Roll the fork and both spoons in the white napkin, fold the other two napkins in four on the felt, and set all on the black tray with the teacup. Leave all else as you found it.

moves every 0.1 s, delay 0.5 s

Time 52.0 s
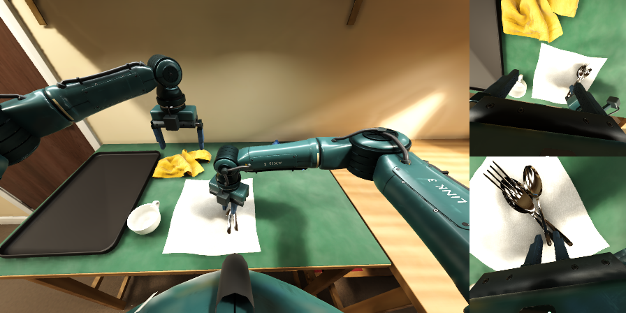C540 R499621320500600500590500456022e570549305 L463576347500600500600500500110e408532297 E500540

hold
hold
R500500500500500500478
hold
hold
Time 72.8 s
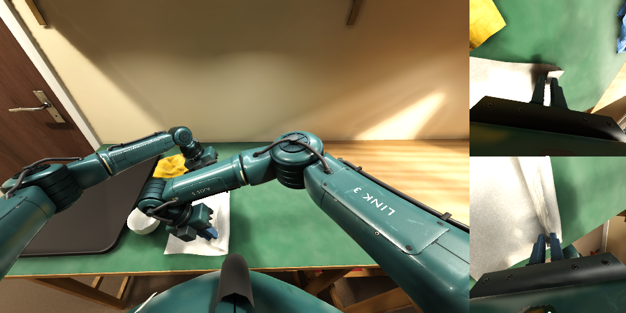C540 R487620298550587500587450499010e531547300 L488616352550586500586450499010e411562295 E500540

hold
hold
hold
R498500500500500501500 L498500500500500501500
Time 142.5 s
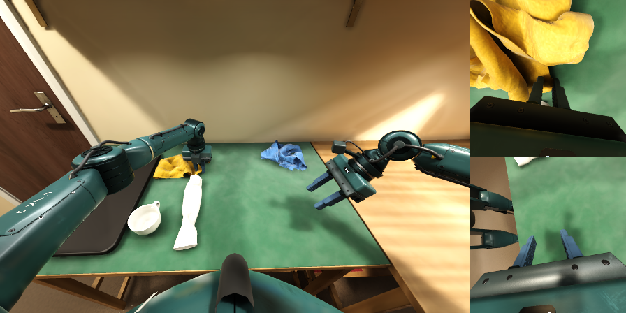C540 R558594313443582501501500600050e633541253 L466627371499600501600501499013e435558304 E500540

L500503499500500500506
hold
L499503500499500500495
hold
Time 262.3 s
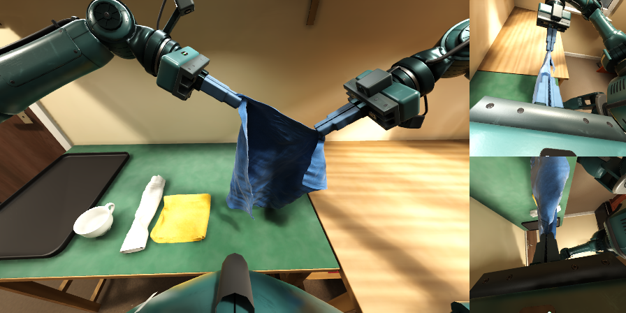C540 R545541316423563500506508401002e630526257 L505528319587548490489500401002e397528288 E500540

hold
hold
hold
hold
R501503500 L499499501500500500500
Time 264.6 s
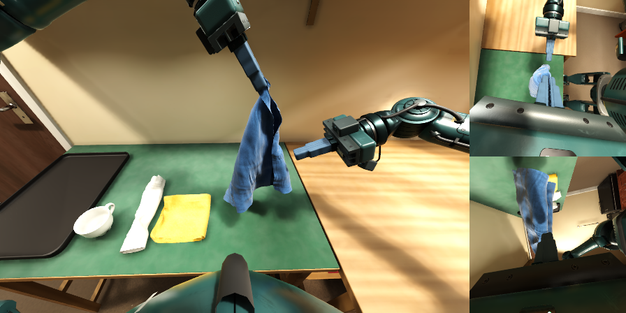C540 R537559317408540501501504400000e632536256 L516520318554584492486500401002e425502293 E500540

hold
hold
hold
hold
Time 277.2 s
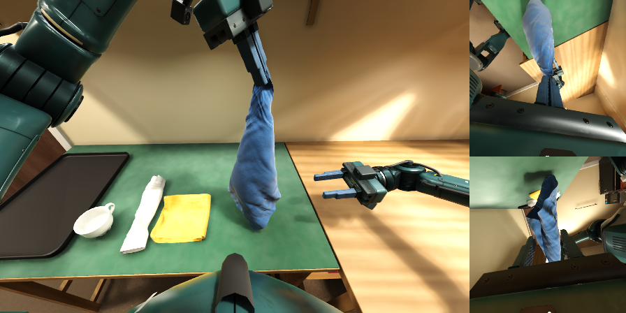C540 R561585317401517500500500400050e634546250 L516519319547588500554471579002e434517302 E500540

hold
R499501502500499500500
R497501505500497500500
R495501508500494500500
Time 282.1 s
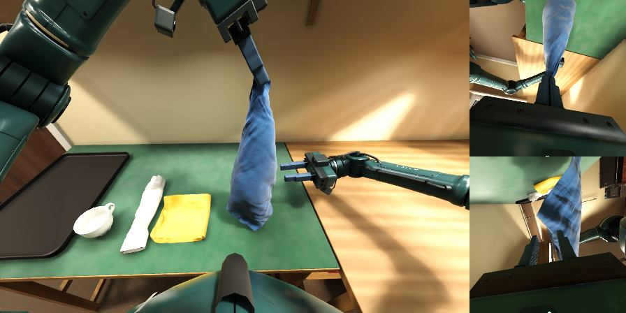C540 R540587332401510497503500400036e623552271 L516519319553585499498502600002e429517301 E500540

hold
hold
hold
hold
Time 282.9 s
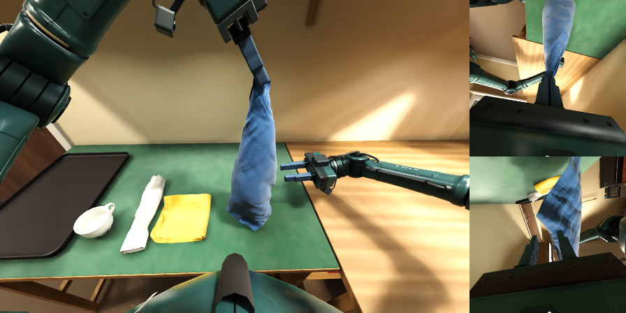C540 R540587332401510497503500400036e623552271 L516519319553585499498502600002e429517301 E500540

R507500499 L499500500503503500500
R512500497500501500500 L499500500504507500500
R516500496500501499500 L499500500505509499500
R519500495 L499500500507511499500
R520500495500501499500 L498500500508512499500
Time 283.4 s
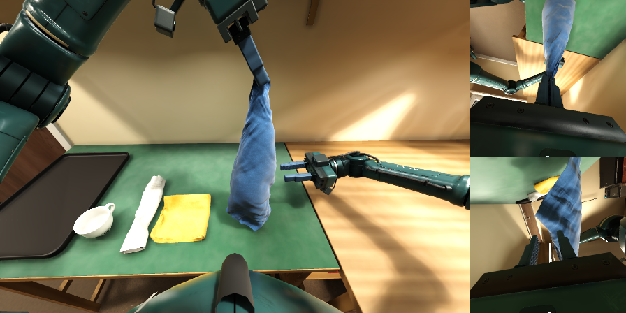C540 R540587332401510497503500400036e623552271 L516519319553585499499501600002e429517301 E500540

R518500494 L498500500508512498500e496502500
R516500494 L498500500508512498500
R514501494 L498500500507512498500
R513500493500501499500 L499500500508512497500
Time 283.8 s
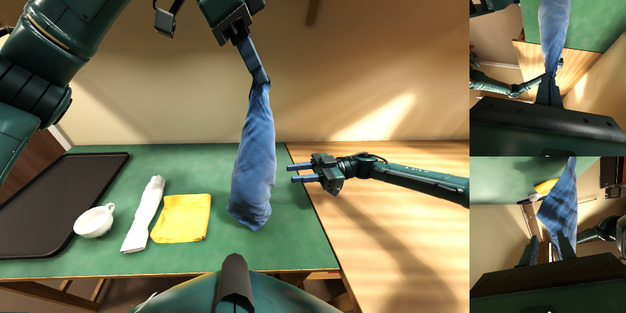C540 R547587330401511498502500400036e626551267 L515519318554584500512493599002e429518301 E500540

R513500492 L499500500509512496500
R512500492 L499500500509512496500
R511500492 L499500500509513496500
R510500491500500499500 L499500500509513495500
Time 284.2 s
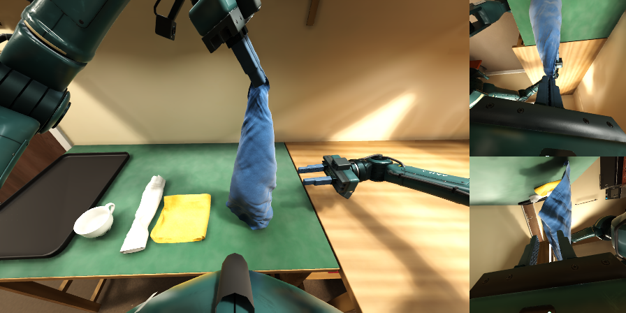C540 R555587327401512499501500400036e628550263 L514519319557582500531479593002e427520302 E500540

R509500492 L499500500510512494500
R507500493 L499500500510512494500
R505500495 L499500500508510494500
R504500497 L499500500508509494500
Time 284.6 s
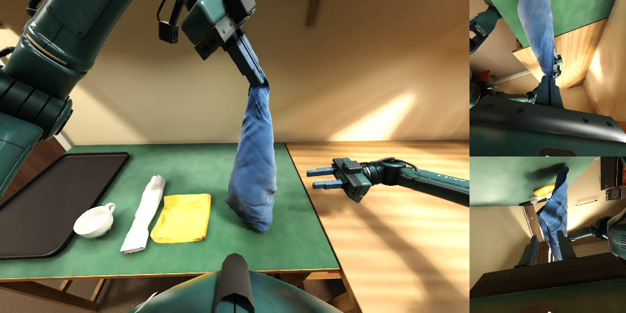C540 R560587324401513500500500400036e631549258 L514519319561579500544466583002e425524302 E500540

L499501500508508494500
R500500500500501500500 L499500500508507494500
R500500500 L499500500509506494500
L499500499510506493500
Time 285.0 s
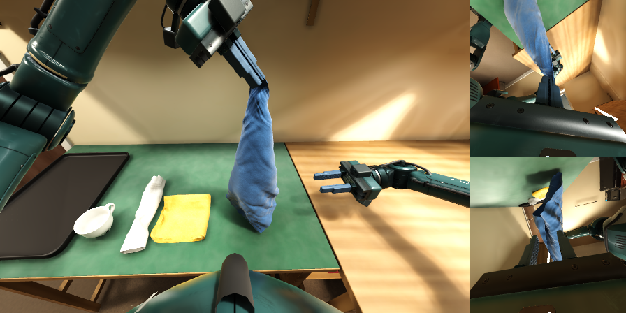C540 R563587321401514500500500400036e632548254 L514519319569573500553450568002e423529302 E500540

L499500500511507492500
L498500500511507492500
L498500500510506492500e490513496
L499500500511506492500
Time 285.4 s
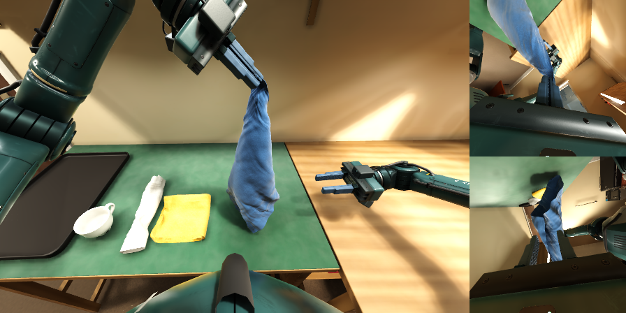C540 R563587321401514501499500400036e632548254 L513519319575566501555437555002e420534302 E500540

L499500500511507492500
L499500500510507492500
L499500500509506491500
L499500500509506492500
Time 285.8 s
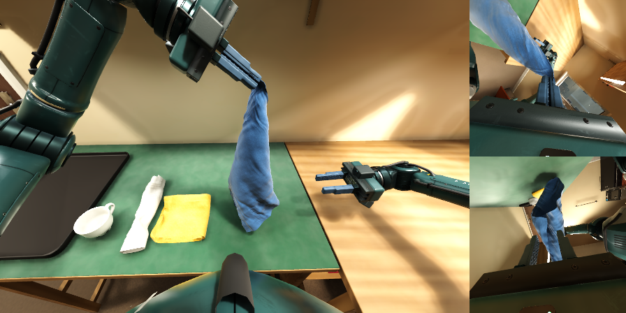C540 R563587321401514501499500400036e632548254 L512519318583556504550423538002e416541300 E500540

L499500500508506493500
L499500500507505493500
L499500500506504494500
L499501500505503495500
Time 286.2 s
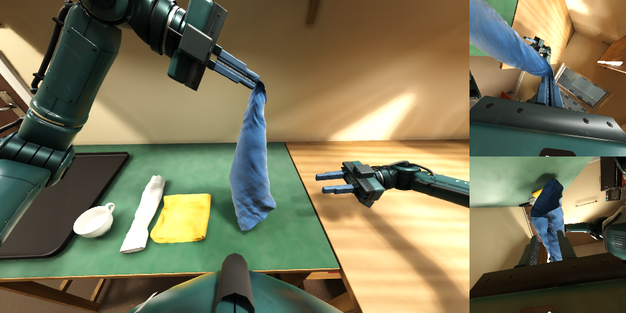C540 R563587321401514501499500400036e632548254 L512519319590544503543412521002e413548299 E500540

L500500499503503496500
L500500499502502498500
hold
hold
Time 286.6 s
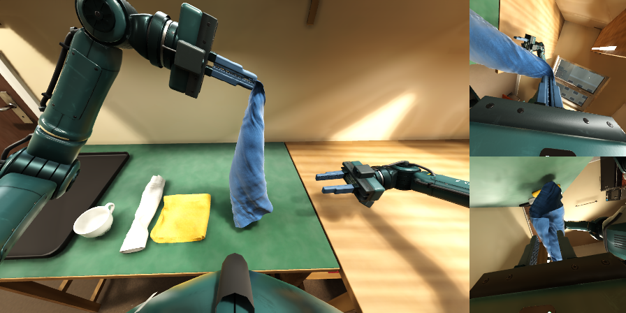C540 R563587321401514501499500400036e632548254 L511519319594534501534406507002e413555298 E500540

hold
hold
hold
hold
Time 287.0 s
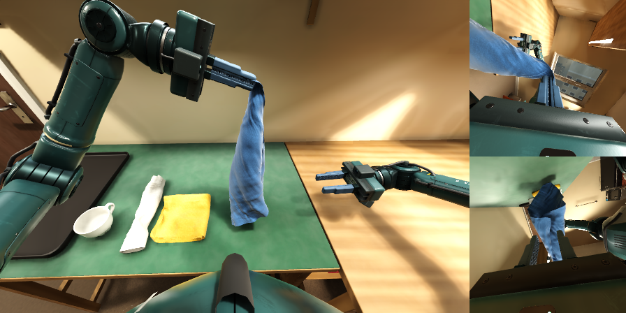C540 R563587321401514501499500400036e632548254 L511519318595531499531405503002e413557297 E500540

hold
hold
hold
hold
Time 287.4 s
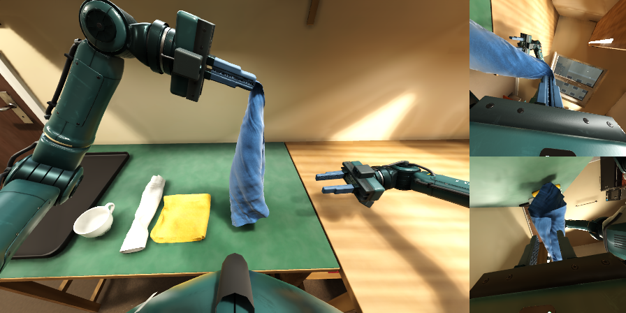C540 R563587321401514501499500400036e632548254 L511519318595531499531405503002e413557297 E500540

hold
hold
R497500499500501500500
R494500499500503500500
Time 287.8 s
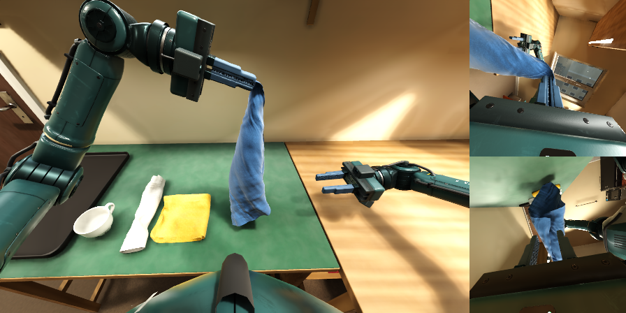C540 R563587321401514501499500400036e632548254 L511519318595531499531405503002e413557297 E500540

R490500498500506500500
R486500497500508501500
R483499497500510501500
R480499497500512501500
R478499496500513501500
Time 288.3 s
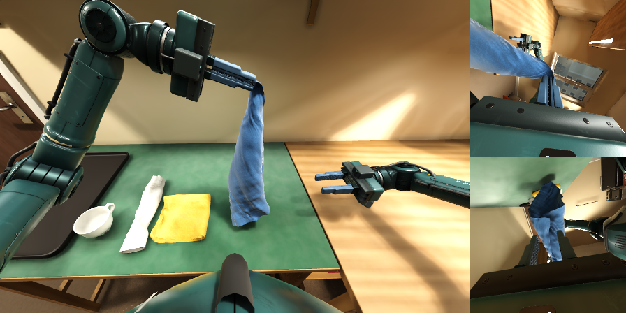C540 R562587320401514503497500400036e633548253 L511519318595531499531405503002e413557297 E500540

R478499496500514501500
R479500497501514501500
R480500497501512501500
R482500497500511500500
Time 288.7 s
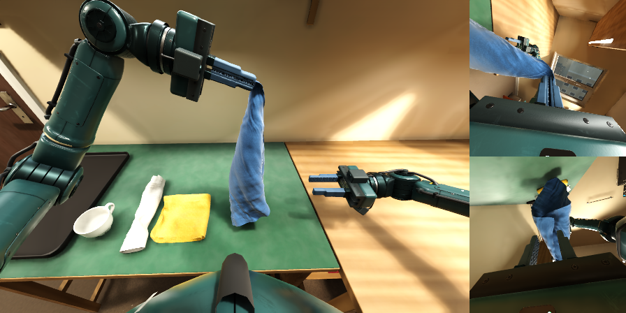C540 R555587319402512518482500402036e634547247 L511519318595531499531405503002e413557297 E500540

R484500497500509500504
R489500497500507500500
R493500499500504500500
R496500500
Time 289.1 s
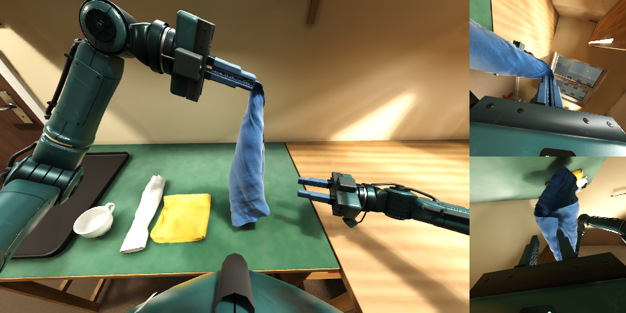C540 R545587318408511537463500407036e635547243 L511519318595531499531405503002e413557297 E500540

hold
hold
hold
hold
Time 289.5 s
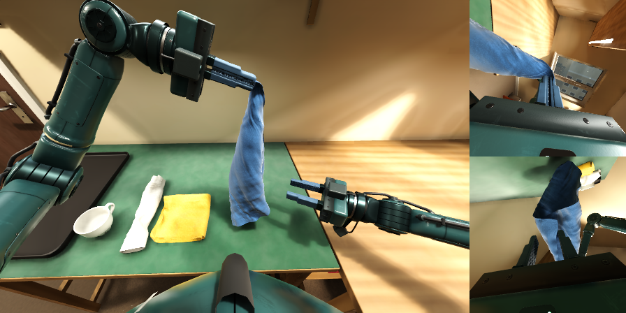C540 R540587317412511547453500412040e635549242 L511519318595531499531405503002e413557297 E500540

hold
R498499500500503501500
R496499500500506501500
R494499499500508500500e500503498
R492499499500509500500
R491499499501509500500
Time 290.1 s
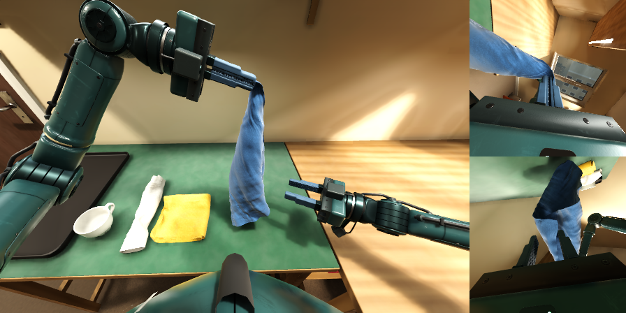C540 R539587317412511547453500412040e635549243 L511519318595531499531405503002e413557297 E500540

R492500499500509500500
R492499499500508500500
R491498499501508500500
R490498500501508500500
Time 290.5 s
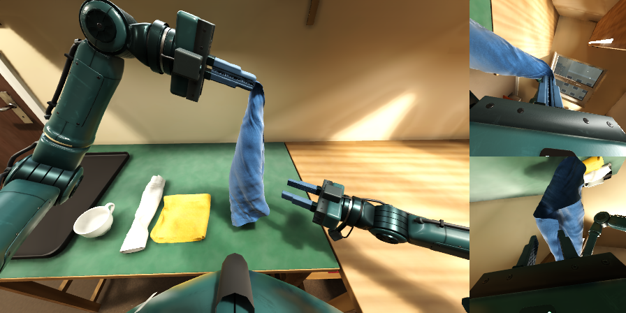C540 R537586317418510556443499418040e635551242 L511519318595531499531405503002e413557297 E500540

R490501501499507499500
R491502502499505499500
R491501503500503499500
R490500505500503500500
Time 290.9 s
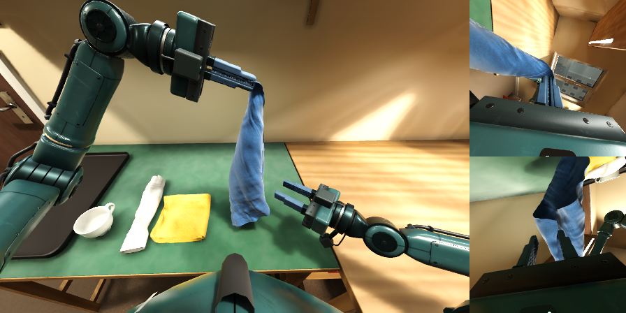C540 R533586316426509566433500425040e634556242 L511519318595531500531405503002e413557297 E500540

R490500507500503500500
R491501507e493511509
R493500506
R495500504500501500500
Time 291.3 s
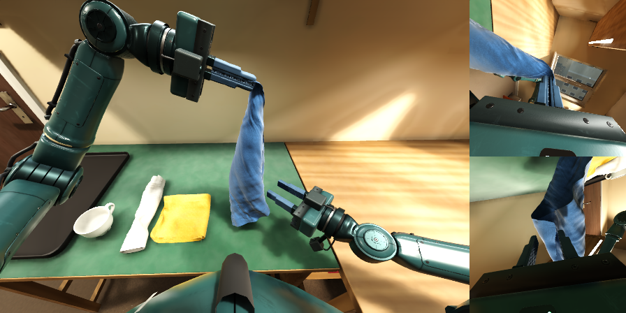C540 R529586317431511572428500431040e632560247 L511519318595531500531405503002e413557297 E500540

R497500503
hold
hold
hold
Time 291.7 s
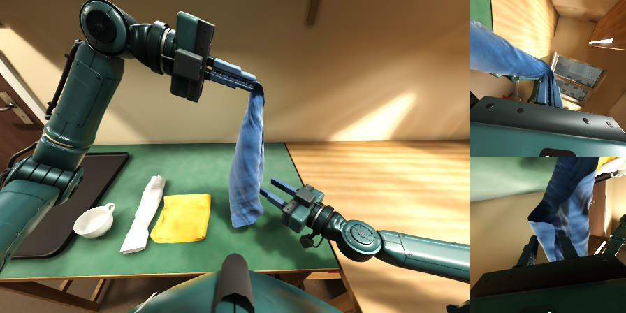C540 R525587320433511574426500433040e629565251 L511519318595531499531405503002e413557297 E500540

hold
R498500502
R496500504
R496500505
R496500504
R496500504
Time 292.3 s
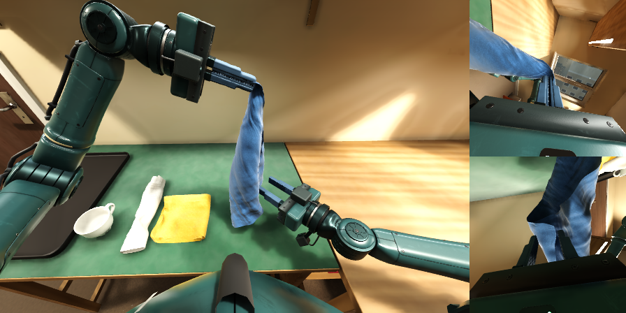C540 R524587321434511574425500433040e629565252 L511519318595531500531405503002e413557297 E500540

R496500504
R496500504
R496500504
R496500504
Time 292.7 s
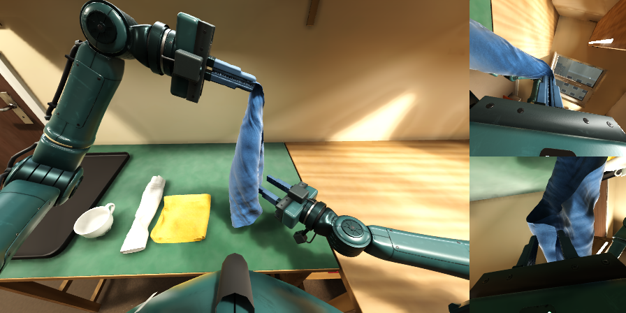C540 R522587322434511574425500433040e627567255 L511519318595531500531405503002e413557297 E500540

R496500504
hold
hold
hold
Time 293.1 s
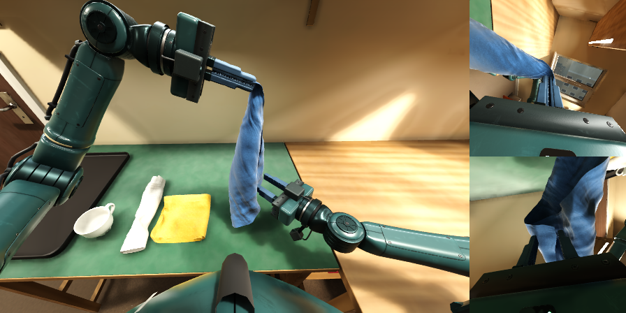C540 R520587324434510574425500433040e626568257 L511519318595531500531405503002e413557297 E500540

hold
hold
hold
R501500501500502500500
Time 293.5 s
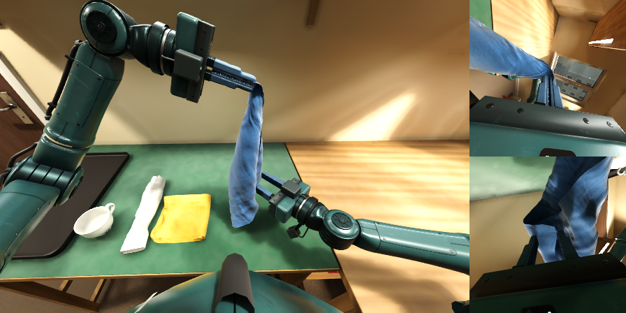C540 R519587325434511574425500433040e625568258 L511519318595531500531405503002e413557297 E500540

R502500502500504500509
R501500501500505500500
R502500501500505500509
R502500502500505500500
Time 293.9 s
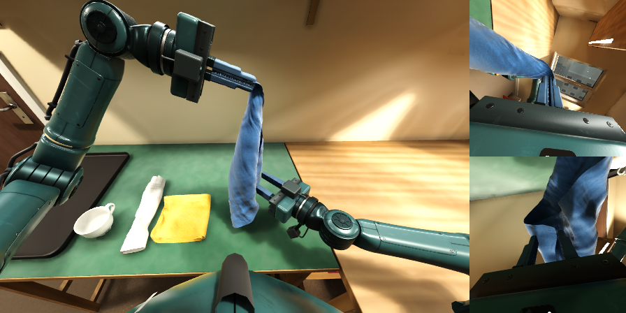C540 R519587325434511574425500433040e625568258 L511519318595531500531405503002e413557297 E500540

R502501502500505500505
R501501502500505500500
R502500501500505500505
R502500501500505500500
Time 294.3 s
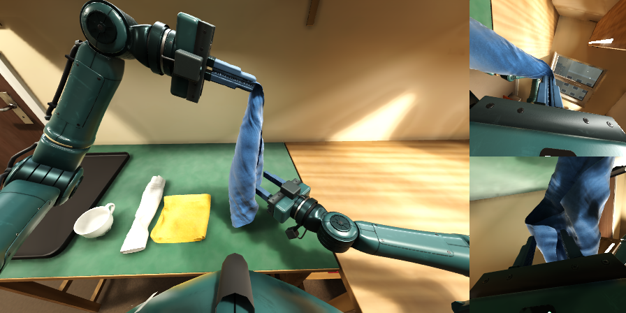C540 R520587326439510579421500439054e624569259 L511519318595531500531405503002e413557297 E500540

R502500501500505500500
hold
R500500501500501500500
hold
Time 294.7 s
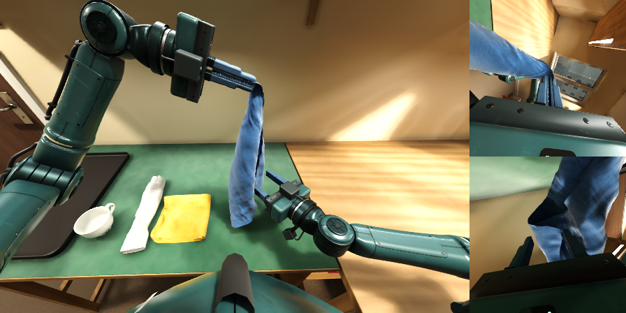C540 R521587327445510583417500445064e623571260 L511519318595531500531405503002e413557297 E500540

hold
hold
hold
hold
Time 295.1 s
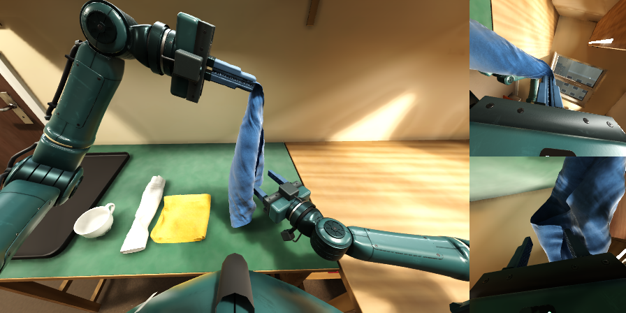C540 R521587327449511585414500449064e622573261 L511519318595531500531405503002e413557297 E500540

R499500502
R498500503
R497500504
R497500504
R498501504
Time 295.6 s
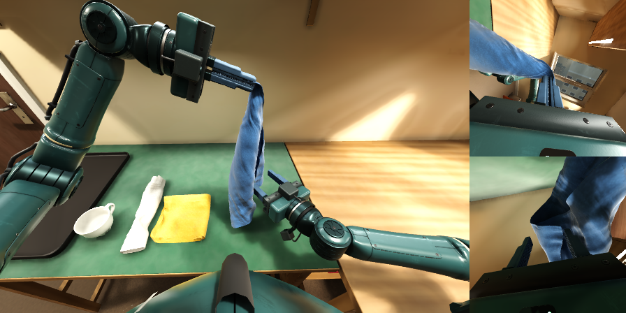C540 R521587327449510585414500449064e621573261 L511519318595531500531405503002e413557297 E500540

R498501504
R498501504
R498501504
R498500502
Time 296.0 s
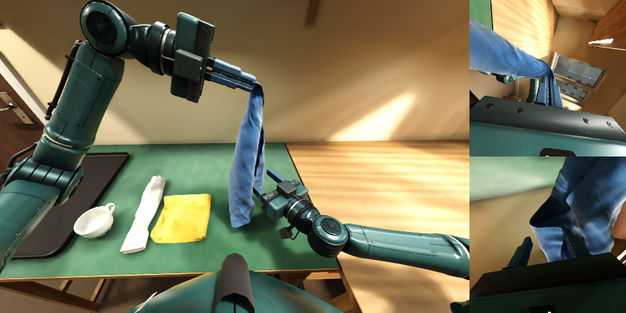C540 R520587329449510585414500449064e620573263 L511519318595531500531405503002e413557297 E500540

hold
R500500500
hold
hold
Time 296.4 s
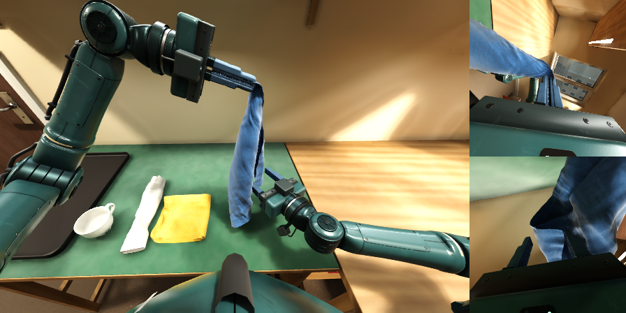C540 R519587331449510585414500449064e619574264 L511519318595531500531405503002e413557297 E500540

R501500499500501500495
R502500499500502500490
R503500498500503500500
R503500498500503500495
R502500498500503500500
R502500498500503500495
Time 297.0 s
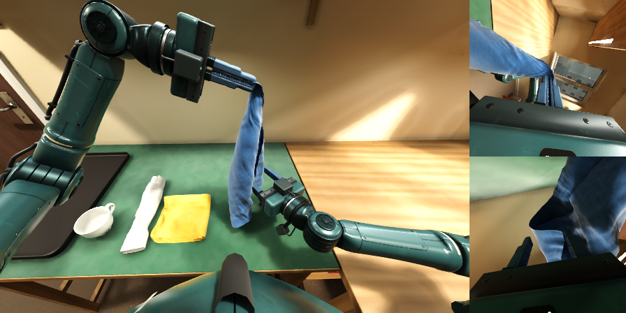C540 R519587331450510586414500449062e619574264 L511519318595531500531405503002e413557297 E500540

R503500498500502500500
R503500498500502500495
R503500498500503500500
R503500498500503500495
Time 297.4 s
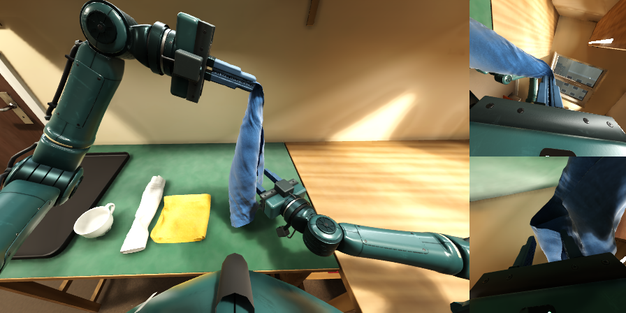C540 R520587330453510588412500453049e619575264 L511519318595531500531405503002e413557297 E500540

R503500498500503500500
hold
R501500499500501500500
hold
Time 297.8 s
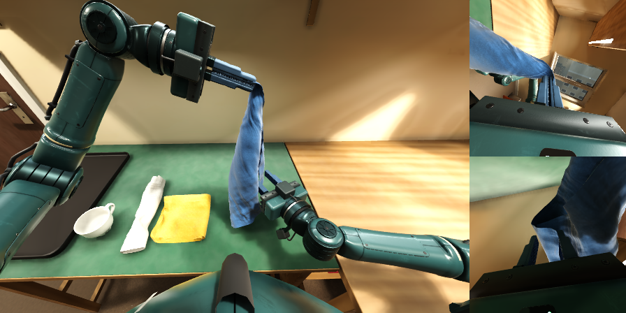C540 R522587329457510590410500457039e619576263 L511519318595531500531405503002e413557297 E500540

hold
hold
hold
hold
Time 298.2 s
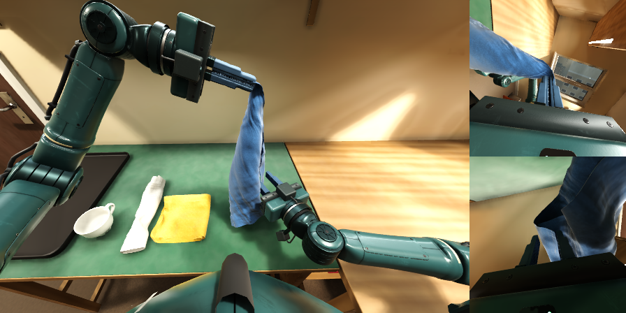C540 R523587328460510591409500459034e618576263 L511519318595531500531405503002e413557297 E500540

R500500502500501500494
R500500503500501500489
R500500503500501500500
R500500503500501500494
R500499503500501500500
R500500503500501500494
R501500502500501500500
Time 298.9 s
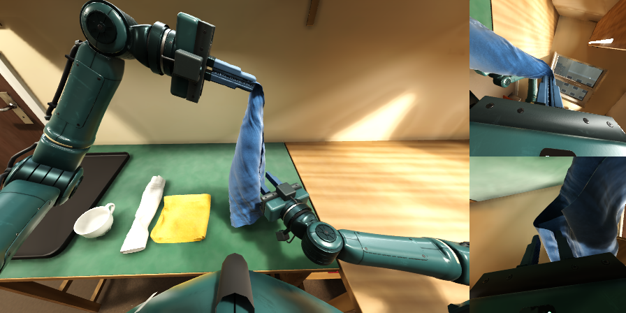C540 R523587329461511591408500460023e618577263 L511519318595531500531405503002e413557297 E500540

R501500502500501500500
R501500502500501500500
R500500501
hold
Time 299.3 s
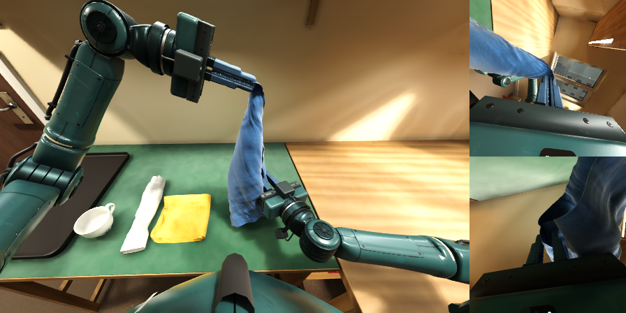C540 R523587330462510592408500462012e617577264 L511519318595531500531405503002e413557297 E500540

R500500500500500500496
hold
hold
hold
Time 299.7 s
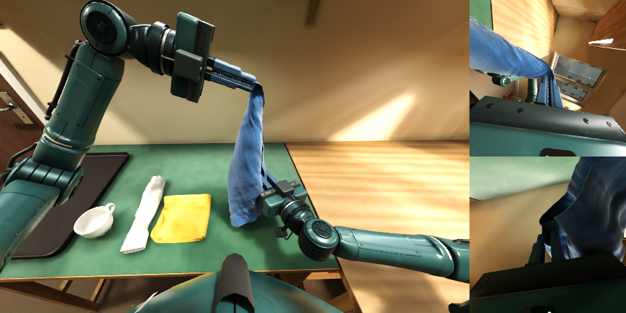C540 R523587331463510592407500463012e617577264 L511519318595531500531405503002e413557297 E500540

R500500500500500500495
R500500501500500500495
R501500501500500500495
R500500500500500500495
R500500500
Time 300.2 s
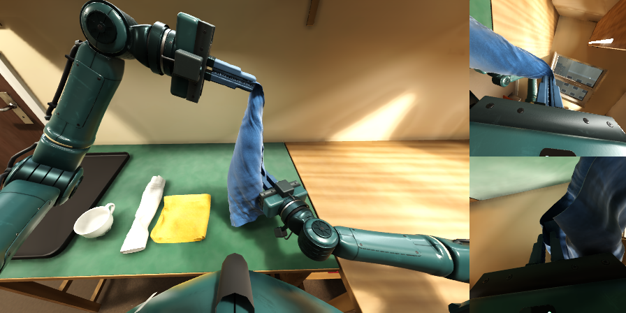C540 R523587331463510592407500463011e617577264 L511519318595531500531405503002e413557297 E500540

hold
hold
hold
hold
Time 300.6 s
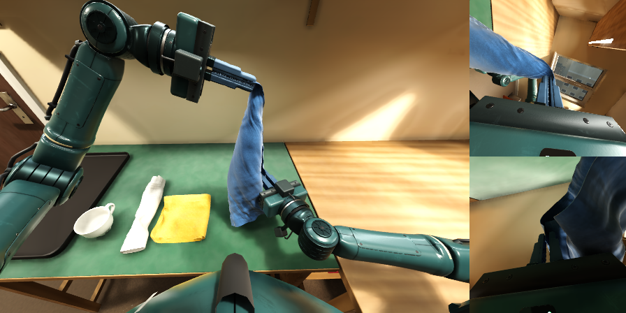C540 R523587331463510592407500463008e617577264 L511519318595531500531405503002e413557297 E500540

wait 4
R502499499500498500500 L500500501499500500500
R505498499499495500500 L499500501498499500500
R508497499499491499500 L498501502496499500500
R510495498499488499500 L497502503494498501500
R513493497498485499500 L496502504492497501500
R516492497497483498500 L496502504491497501500
R517492497497483498500 L495502504491497501500
